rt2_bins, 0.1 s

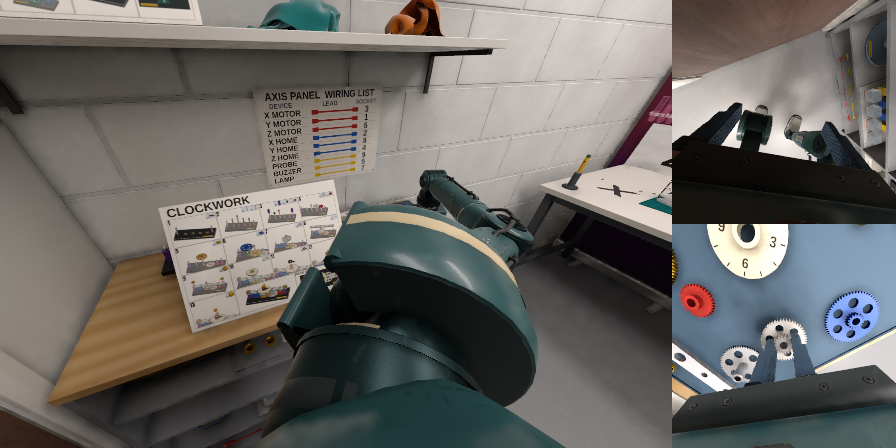R -19 -764 826, 0 0 -100, -95 -30 0, 22. L 292 112 665, 10 -6 -99, 13 -99 7, 110. Base. Head -72 34. Camera 56 -84 1312, 25 -79 -57, -95 -31 0

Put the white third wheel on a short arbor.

0 143 128 136 128 128 128 255 128 128 128 128 128 128 0 128 128 128 128 128
